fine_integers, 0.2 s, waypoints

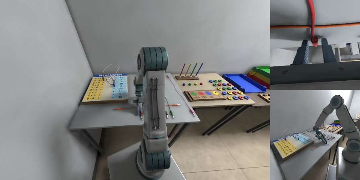R 321 -69 18, -71 23 -67, -32 -95 1, 26. Base. Head -23 43. Camera 0 117 587, 67 -29 -68, -39 -92 0
32100,-6942,1787,-27236,4449,12162,2628,0,0,0,-4057,7494

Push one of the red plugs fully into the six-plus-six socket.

32132,-6927,1683,-27250,4452,12140,2628,0,0,-1,-4056,7495
